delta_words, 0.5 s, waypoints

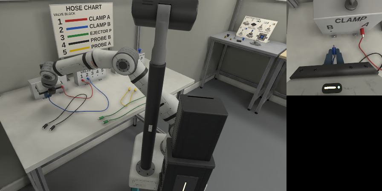R -486 588 868, -37 85 37, 70 0 71, 12. Base. Camera 1513, 4 54 84, 100 -7 0

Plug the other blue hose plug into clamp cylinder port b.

R left 32 down 16 away 19 cw 1 tipleft 1 close 12 B500500500
